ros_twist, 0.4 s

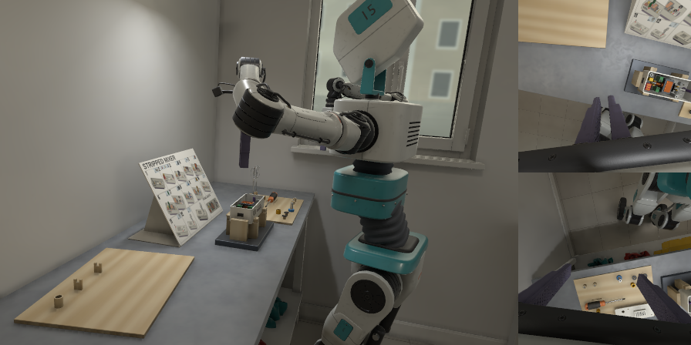R 321 -319 308, 0 0 -100, 0 100 0, 128. L 316 321 308, 1 0 -100, 65 -76 1, 15. Base. Camera -274 1154 486, 53 -82 -20, -83 -55 6

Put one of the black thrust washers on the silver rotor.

right_twist: {linear: {x: 0.000, y: 0.000, z: 0.000}, angular: {x: 0.00, y: 0.00, z: 0.00}}
right_gripper: {position: 0.128}
left_twist: {linear: {x: 0.000, y: 0.000, z: 0.000}, angular: {x: 0.00, y: 0.00, z: 0.00}}
left_gripper: {position: 0.015}
cmd_vel: {linear: {x: -0.003, y: 0.000}, angular: {z: 0.501}}
